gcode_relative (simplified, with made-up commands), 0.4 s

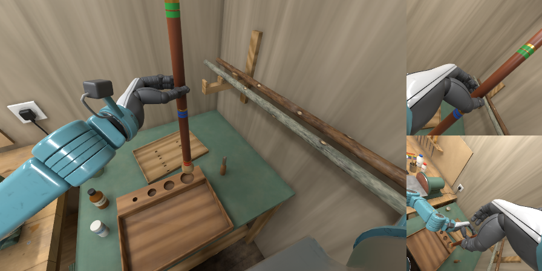R 294 -30 683, 1 1 -100, 93 36 1, 50, tips 15 15 124, 21 79 125, 4 79 126. L 448 -107 468, 14 -99 -8, -99 -14 0, 16, tips 16 -27 124, 22 -57 125, 5 -58 125. Base. Head -22 44. Camera 122 -31 638, 67 -27 -69, -38 -93 0

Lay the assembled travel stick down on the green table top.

T2 G91 G1 X0.0 Y0.0 Z0.0 A0.0 B0.0 C0.0 S0.7
M100 (base) 1.8 -3.6 -1.4
